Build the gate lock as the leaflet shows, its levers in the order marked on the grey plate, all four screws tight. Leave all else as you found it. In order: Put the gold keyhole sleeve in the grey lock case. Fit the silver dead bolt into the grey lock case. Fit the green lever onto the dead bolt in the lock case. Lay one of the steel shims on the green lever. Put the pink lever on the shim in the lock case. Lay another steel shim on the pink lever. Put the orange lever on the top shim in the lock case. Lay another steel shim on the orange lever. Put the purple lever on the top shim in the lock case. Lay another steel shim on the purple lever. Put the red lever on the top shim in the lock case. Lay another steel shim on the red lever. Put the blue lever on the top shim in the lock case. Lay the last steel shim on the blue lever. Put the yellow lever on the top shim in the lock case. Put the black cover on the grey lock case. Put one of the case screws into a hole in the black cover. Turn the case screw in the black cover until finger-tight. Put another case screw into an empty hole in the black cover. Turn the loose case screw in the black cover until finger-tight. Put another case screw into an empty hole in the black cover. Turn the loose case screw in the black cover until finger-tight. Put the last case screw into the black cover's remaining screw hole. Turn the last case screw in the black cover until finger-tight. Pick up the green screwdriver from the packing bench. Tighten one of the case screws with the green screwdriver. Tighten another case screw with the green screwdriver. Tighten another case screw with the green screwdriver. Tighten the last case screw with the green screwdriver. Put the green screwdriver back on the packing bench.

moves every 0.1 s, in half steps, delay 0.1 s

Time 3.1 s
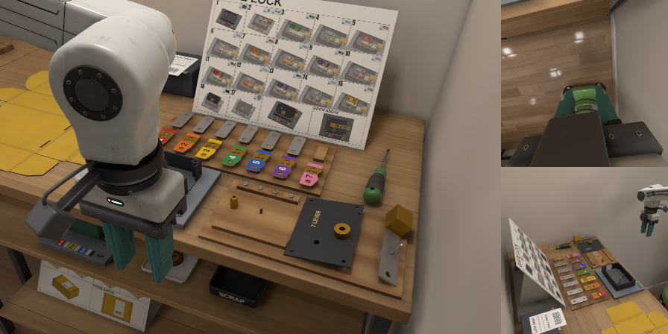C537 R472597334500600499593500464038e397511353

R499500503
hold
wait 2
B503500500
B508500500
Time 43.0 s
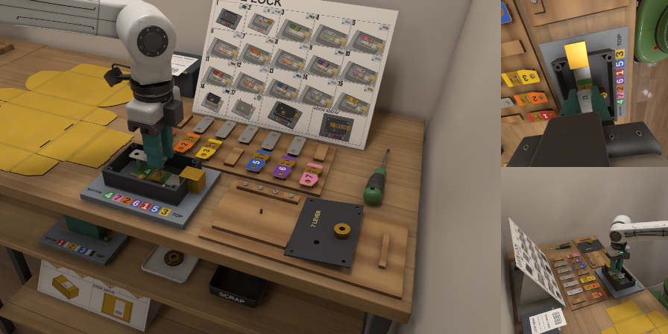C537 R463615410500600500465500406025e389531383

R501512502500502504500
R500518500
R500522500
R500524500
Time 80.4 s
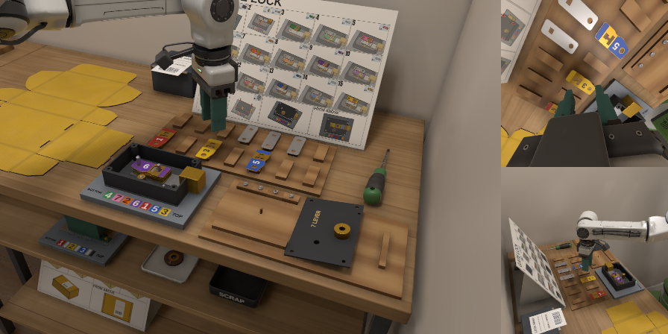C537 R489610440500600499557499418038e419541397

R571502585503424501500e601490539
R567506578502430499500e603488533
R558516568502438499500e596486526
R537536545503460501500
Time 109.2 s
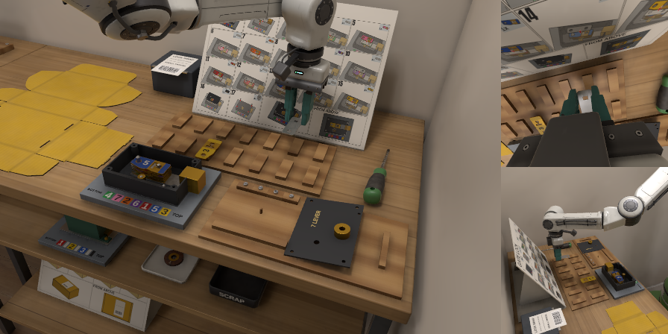C537 R525611445500600501587500451025e454542403

R392496440498570501500e372528476
R391500438498572501500e377520468
R391500438498572501500e382510465
R390500436498572501500e383502462
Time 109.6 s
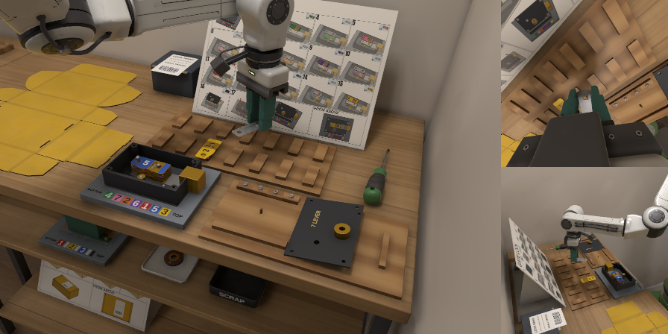C537 R506610434500600501558501418025e434546398

R390502436498572501500e386494460
R391500438498572501500e389484458
R391500438498572501500e392472454
R392502440498572501500
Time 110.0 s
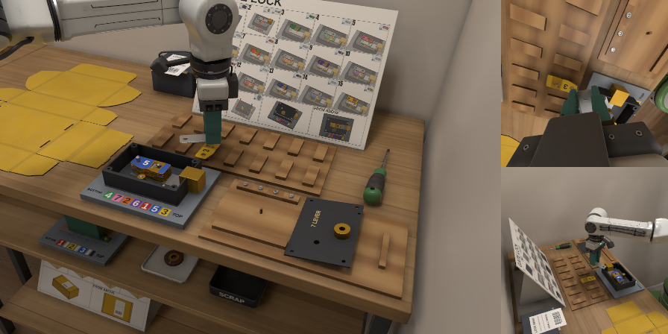C537 R480610419500600501503501400025e404543387

R404504447498564501500
R421510455498552501500
R450520472498534501500
R478526488
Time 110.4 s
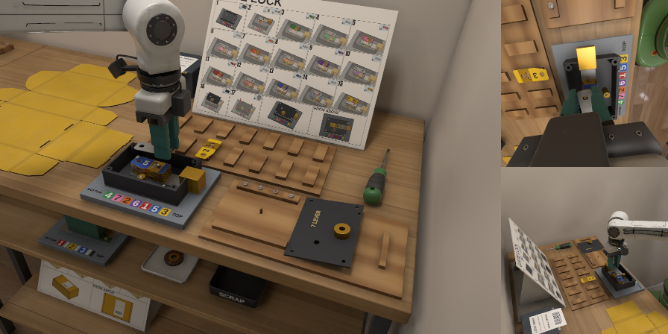C537 R464612410500600500466500406025e389537378

R496518498500504500500
R500506500
hold
hold
hold
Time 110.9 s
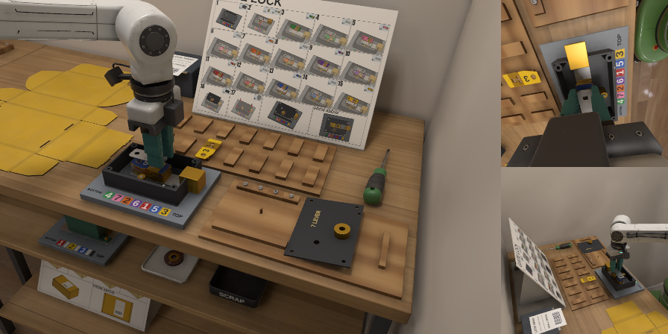C537 R463615410500600500464500407025e389538378

R500506500499500503500
R502512499
R502518499499500503500
R500518500500500500515
R500512500500500500500
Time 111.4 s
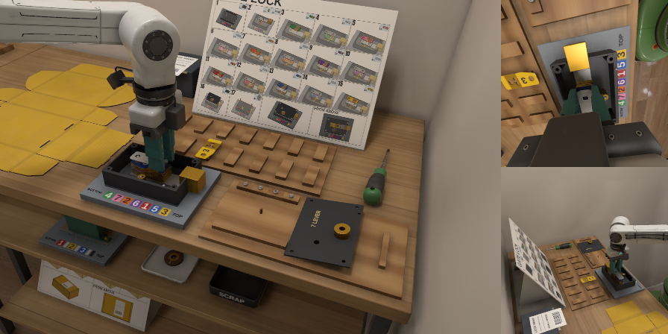C537 R463617410498600500464499407025e390539378

hold
hold
hold
hold
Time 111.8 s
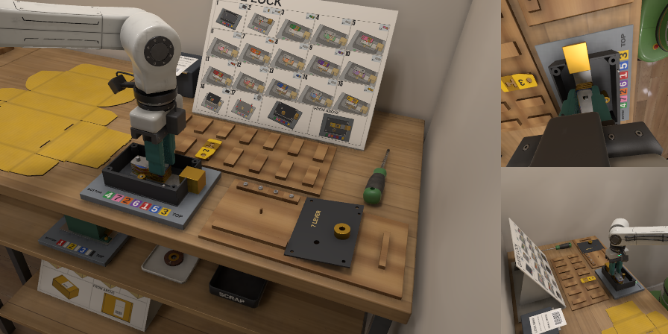C537 R463619410499600500464499407031e390539378

hold
hold
R500476500500498500500
R506456506500490500503
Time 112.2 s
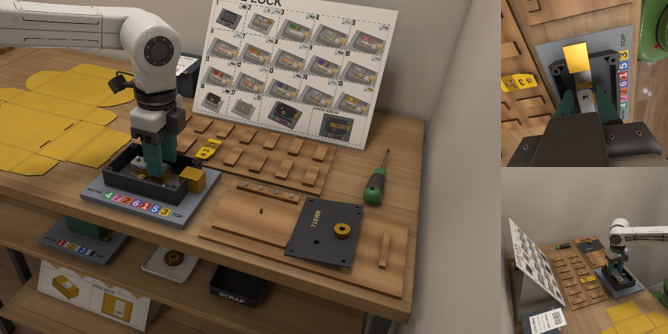C537 R463618410498600500464499407040e390539378

R517456524500464500500
R530470545500438500500
R539486556500422500500
R541496559502418499500
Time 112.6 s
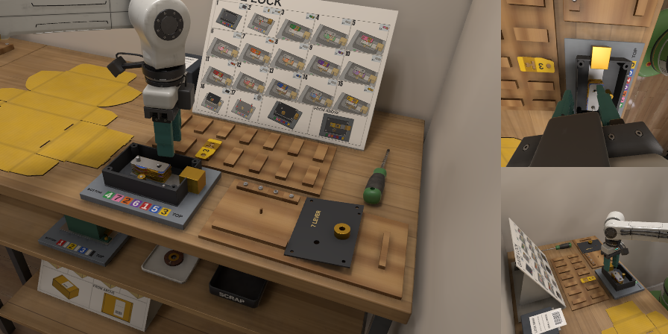C537 R469610418499600499503499400043e396542382

R540500560502416499500
R540500560502414499500e556524522
R540500560503414501500
R540500560503416501500
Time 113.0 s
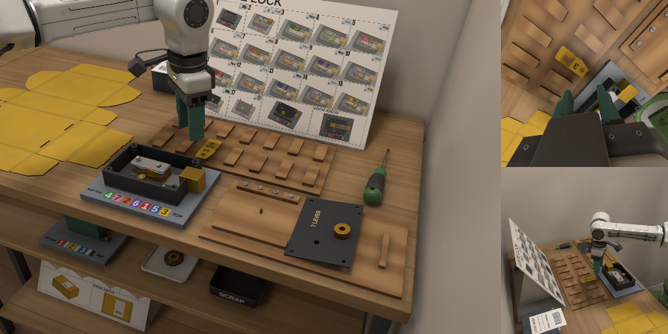C537 R476610429500600499555500416043e405547385

R538502559502420499500
R534508552502428499500
R524532535500450500500
R513554520501472502500e529512501
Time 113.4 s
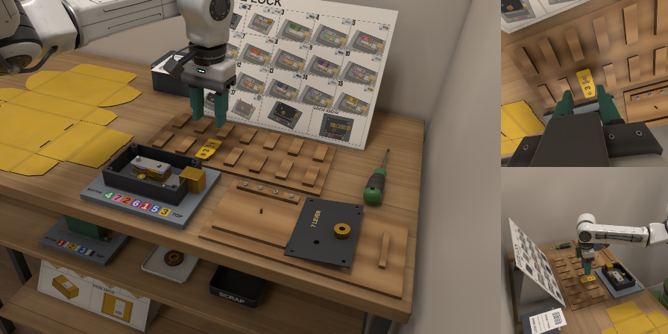C537 R484612441500600499590500457043e417550389

R505556509e517512497
R501540502502498499500e507510493
R499522498502500499500
hold
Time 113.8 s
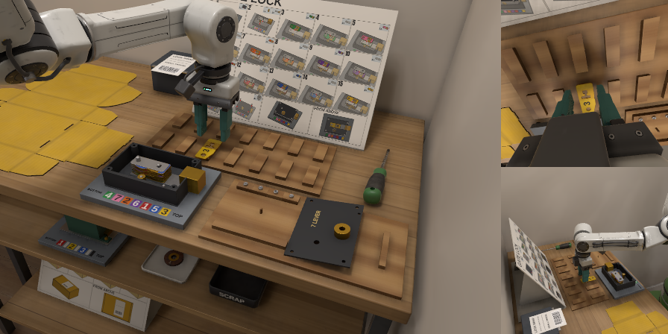C537 R485622442500600500594500465043e422553389

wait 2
R500498500
hold
R500496500
hold
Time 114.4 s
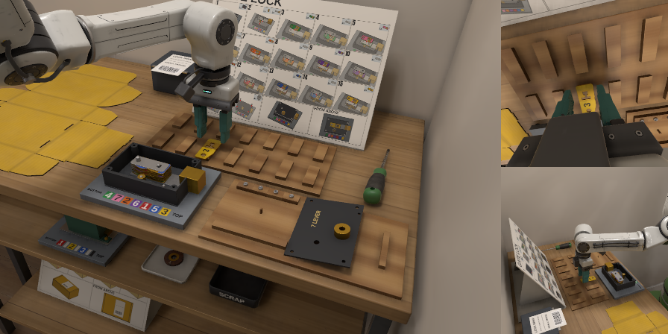C537 R485622442500600500594500465043e422553389

hold
R500500500
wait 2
R500508500
R502516499
R501518497
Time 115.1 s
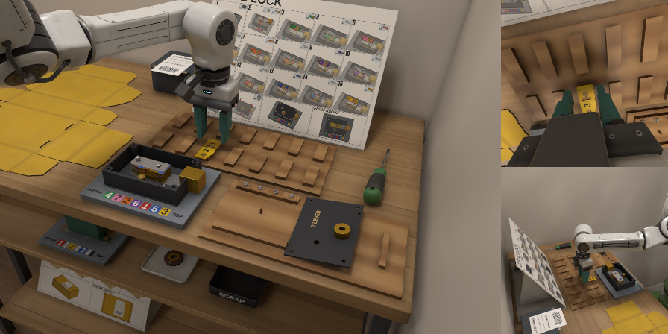C537 R485624442500600500594500465043e423553388

R499516498500500500460
R500510500500500500460
R500502500500500500460
hold
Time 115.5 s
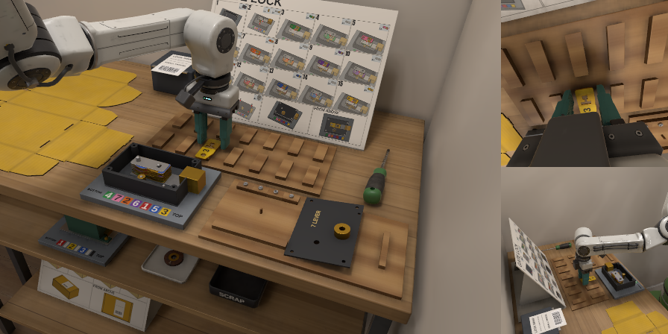C537 R485626442500600500594500465038e423554388

R500500500500500500462
R500500500
R500496500
R500476500
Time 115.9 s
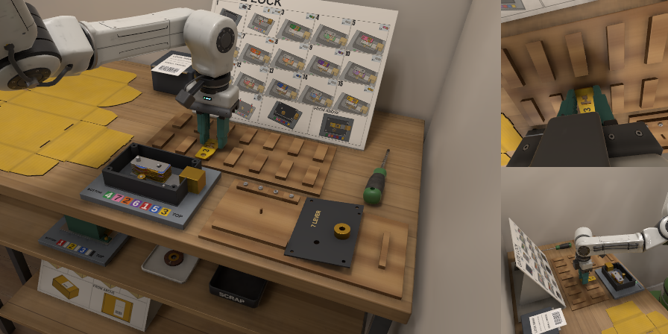C537 R485626442500600500594500465031e423554388

R499452498
R495428491500512500500
R487420480500528500500e460474508
R474444462500552500500e449476497
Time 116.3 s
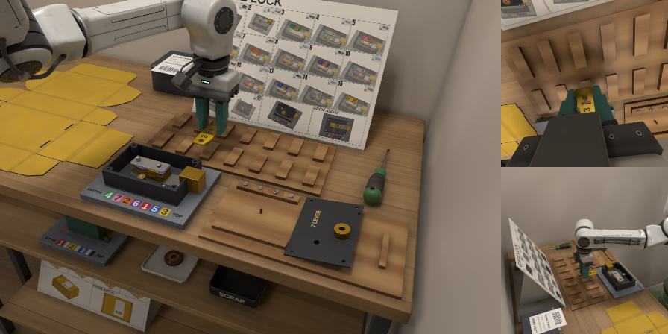C537 R484615441500600500591500459031e421552389

R463478448498572501500e440484483
R460498440498582501500e439486477
R459500438497584499500
R459500438497584499500
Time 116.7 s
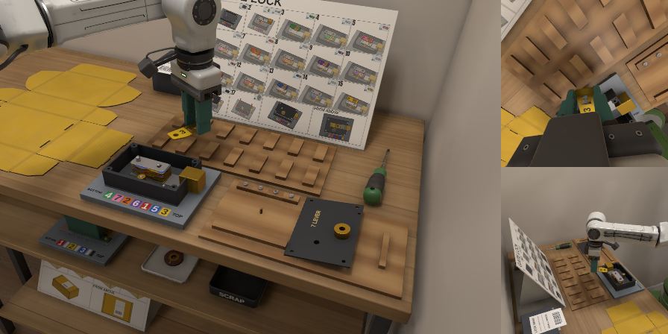C537 R476610428500600500552500415031e405547385

R459500438500584500500
R460500440500584500500
R460500443498582501500
R466502448498572501500e453460489
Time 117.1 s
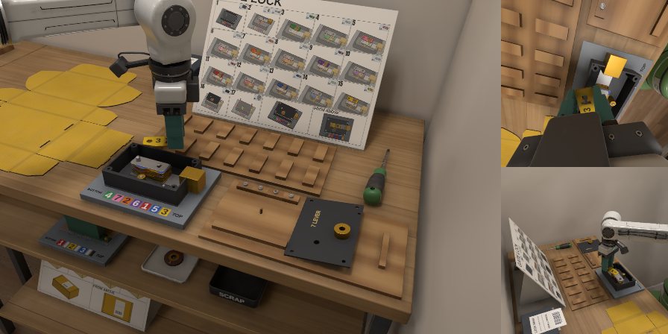C537 R468610417500600501501501400031e396543380

R471506457500560500500
R481518474500538500500
R493526488498516501500
R499520498
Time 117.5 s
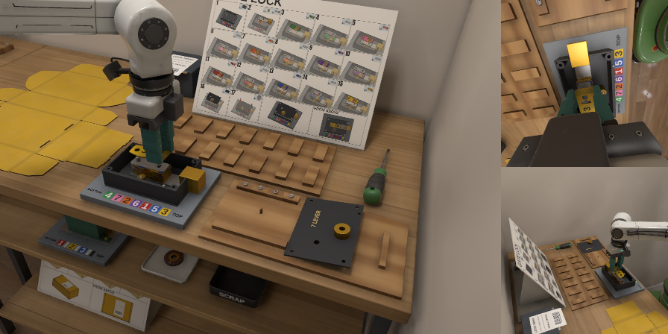C537 R463614410500600500464500407031e388538378

R500506500500500500500
R500500500
hold
hold
hold
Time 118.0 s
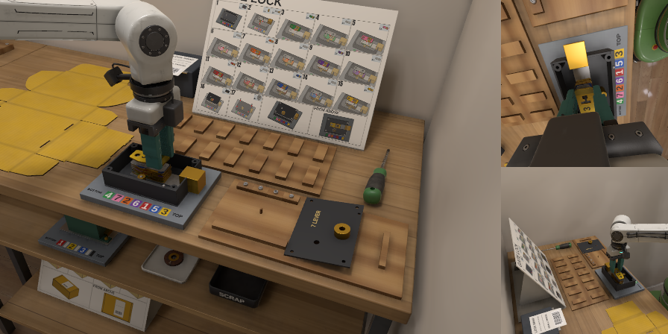C537 R463615409500600500464500407031e389538378

R502506499
R502512499500502500500
R502516499
R501516497500500500511
R501510497
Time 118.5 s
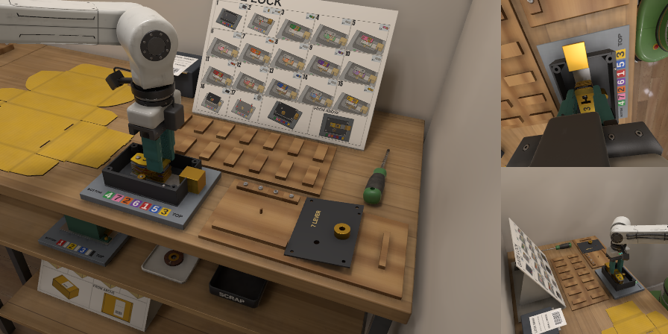C537 R463617409500600500464500407031e389539377

hold
hold
R500502500
hold
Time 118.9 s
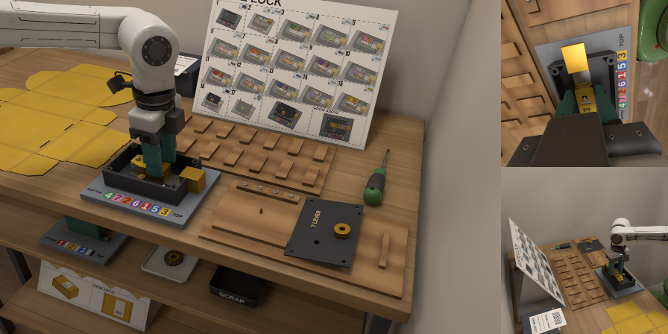C537 R463618409499600500464500407042e390540377

hold
hold
R503478498500498500500
R512458493500494500503
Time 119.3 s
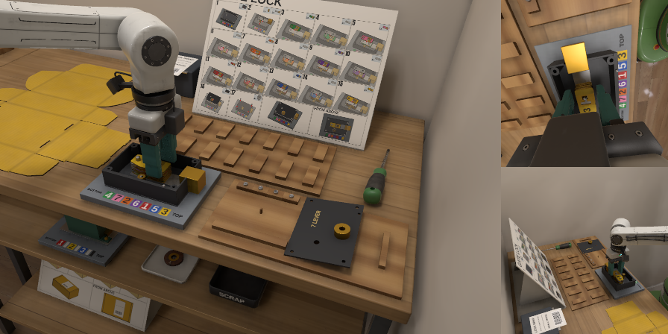C537 R463617409500600500464500407042e389539377

R546458479497474499500
R581470464496454500500
R604484455496440500500
R611492451494436499500
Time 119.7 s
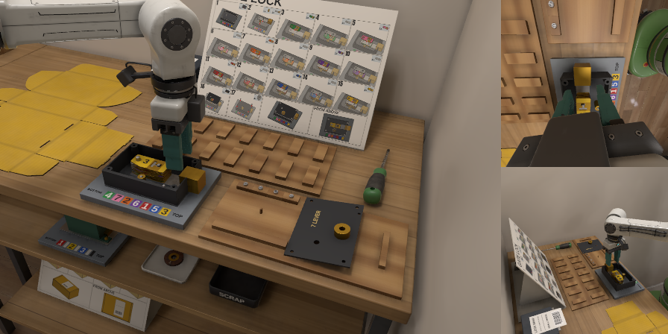C537 R478610403500600498493498400045e399546380

R614498448494434499500
R614500448493434500500
R614500448494434499500
R613500451496434498500
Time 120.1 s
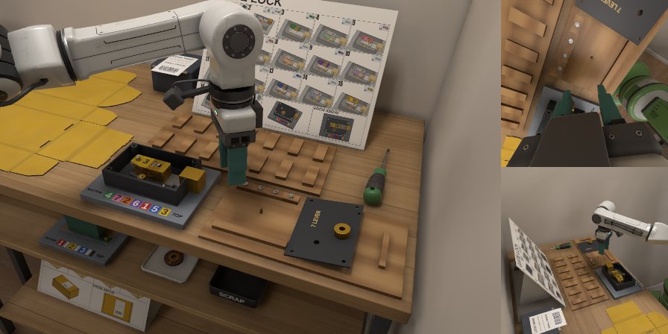C537 R499610393502600494534493406045e414557380

R615500450495434496500
R615500450497434495500
R615500450497434495500
R610502453497436495500e592526469
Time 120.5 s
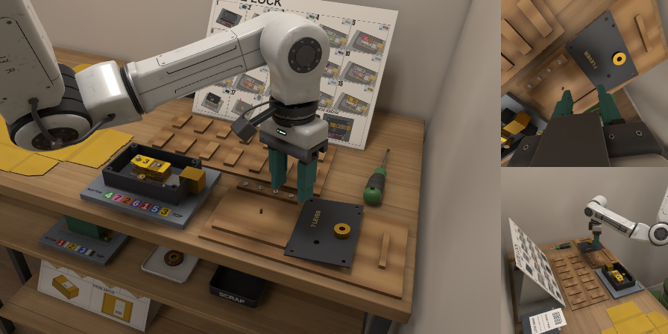C537 R526610382509599493577489438045e441571372

R593518461497446495500e573518474
R571532470500458496500
R540536485501476497500
R515530498
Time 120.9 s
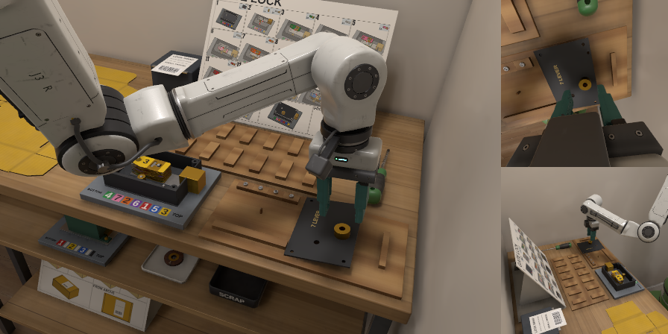C537 R541615375512599495592487464045e452573368

R504518502
R500506500
hold
hold
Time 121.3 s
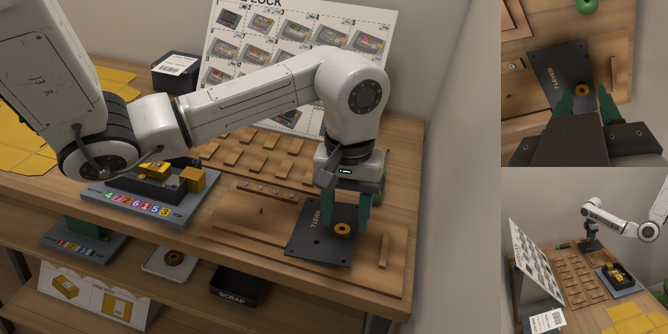C537 R542618375513599495593486465045e453574366

hold
R501512502
R499524503499500498500
R498528501
R497524499499498498460
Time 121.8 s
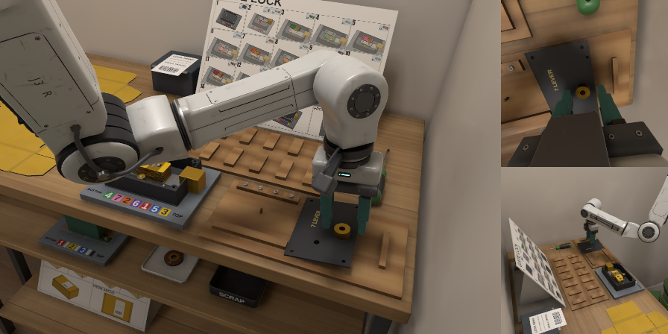C537 R542621375513599495592486465045e453575365

R499516498500500500460
R500504500502500499460
hold
R500498500500500500500
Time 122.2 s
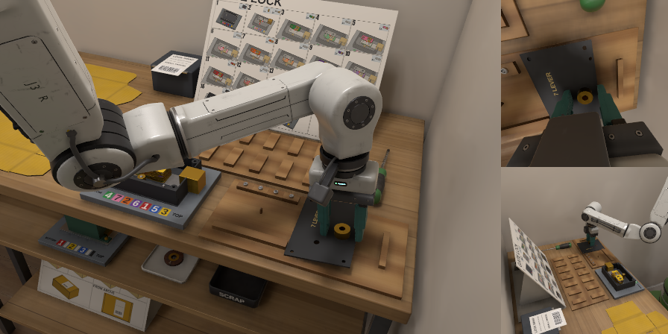C537 R542624375514599495593485465044e452576363

R500500500500500500460
hold
hold
R500496500
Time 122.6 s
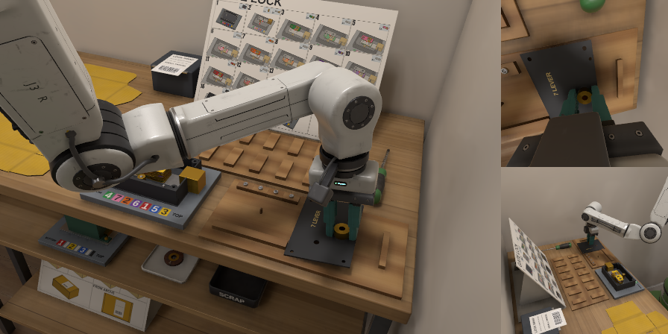C537 R542624375514599495593485465026e452576363

R500478500
R498454501500502500500
R489428502500506500500e498484532
R474416507501514502500
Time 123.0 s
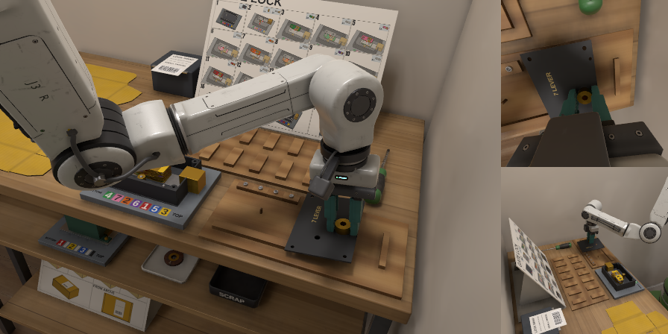C537 R541618375514599495592485464026e452574366

R435440521502532503500
R400474531503550505500e420482526
R382494538503560505500e393462547
R378500538503562505500e387448553
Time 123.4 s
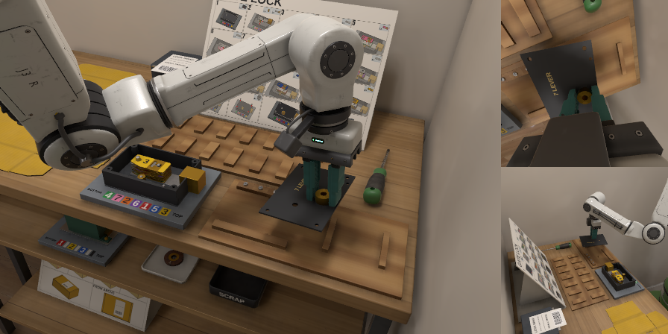C537 R529608379512599494583487445026e443572370

R376500539504562507500e389446541
R378498538506562506500e392442527
R379498540505564504500
R379500540505562504500
